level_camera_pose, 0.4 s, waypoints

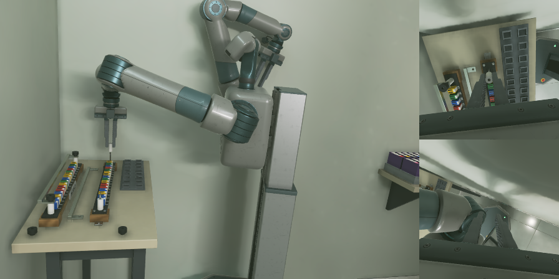R 239 129 1645, -32 94 8, 86 26 43, 30. L -394 425 1424, 0 100 -1, 98 0 20, 16. Base. Camera 545, 2 25 97, 100 -9 0
R560532661468594508586526543030 L402606606500600499598500520016 B500500500

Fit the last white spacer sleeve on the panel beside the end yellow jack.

L402611606500600499598500520000
